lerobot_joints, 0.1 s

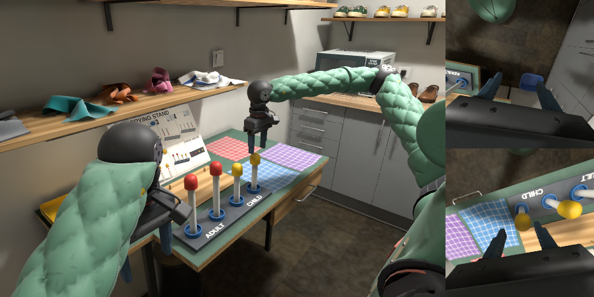R joints 124 49 -110 115 -68 87 -116, 672 -200 204, 0 0 -100, 4 100 0, 58. L joints 118 83 -84 133 -64 111 -125, 461 418 263, 0 0 -100, 0 100 0, 71. Torso joints 475. Base. Camera 114 603 645, 61 -67 -42, -74 -67 0
{"right_j1.pos": 123.7, "right_j2.pos": 48.5, "right_j3.pos": -109.6, "right_j4.pos": 114.6, "right_j5.pos": -67.8, "right_j6.pos": 87.0, "right_j7.pos": -116.2, "right_grip.pos": 53, "left_j1.pos": 117.6, "left_j2.pos": 82.6, "left_j3.pos": -84.0, "left_j4.pos": 132.5, "left_j5.pos": -64.1, "left_j6.pos": 111.2, "left_j7.pos": -125.2, "left_grip.pos": 64, "t1.pos": 475.1, "forward.pos": 0.0, "left.pos": 0.0, "turn_left.pos": 0.0}

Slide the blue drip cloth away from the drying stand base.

{"right_j1.pos": 124.7, "right_j2.pos": 50.6, "right_j3.pos": -110.2, "right_j4.pos": 114.9, "right_j5.pos": -67.7, "right_j6.pos": 87.9, "right_j7.pos": -110.4, "right_grip.pos": 53, "left_j1.pos": 117.6, "left_j2.pos": 82.5, "left_j3.pos": -84.0, "left_j4.pos": 132.5, "left_j5.pos": -64.1, "left_j6.pos": 111.2, "left_j7.pos": -125.2, "left_grip.pos": 64, "t1.pos": 475.1, "forward.pos": 0.0, "left.pos": 0.0, "turn_left.pos": 0.0}
